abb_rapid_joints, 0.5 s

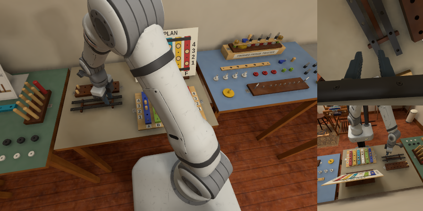R joints -37 32 107 0 40 -31, 472 308 65, 0 0 -100, 92 -39 0, 29. Torso joints 468. Base. Camera -7 138 675, 55 -9 -83, -16 -99 0
MoveAbsJ [-36.7,32.1,107.5,0.3,40.2,-30.7], vmax, fine, tool0;
g_MoveTo 28.5;
Set_torso [468.3];
Set_base [0.0,0.0,0.0];

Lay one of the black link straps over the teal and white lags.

MoveAbsJ [-41.2,37.3,98.3,0.5,44.1,-46.6], vmax, fine, tool0;
Set_base [-0.2,0.0,0.0];
